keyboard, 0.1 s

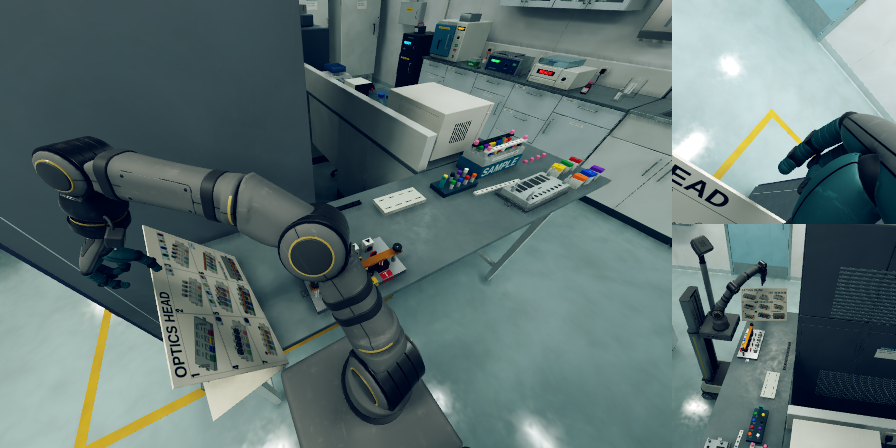R -364 365 220, 24 96 12, -87 27 -41, 32, tips 13 8 104, 13 70 105, 5 36 62. Base. Camera 677, 0 72 70, 100 0 0

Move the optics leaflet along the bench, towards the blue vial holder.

> f5 s1 q2
